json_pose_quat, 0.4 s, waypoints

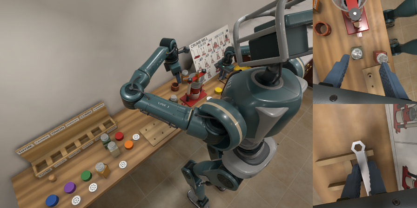R 395 -420 21, 0 0 -100, 100 -3 0, 15. L 413 41 272, -11 -23 -97, -89 45 0, 55. Base. Camera -94 574 905, 52 -39 -76, -64 -77 -4
{"right": {"position": [0.395, -0.420, 0.021], "rotation": [0.001, 0.717, 0.697, -0.002], "gripper": 0.015}, "left": {"position": [0.413, 0.041, 0.272], "rotation": [0.109, 0.521, -0.844, 0.069], "gripper": 0.055}, "base": [0.000, 0.000, 0.000]}

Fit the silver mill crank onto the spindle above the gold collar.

{"right": {"position": [0.395, -0.414, 0.035], "gripper": 0.009}, "left": {"position": [0.411, 0.134, 0.272], "rotation": [0.098, 0.648, -0.751, 0.084]}, "base": [0.000, -0.001, 0.000]}
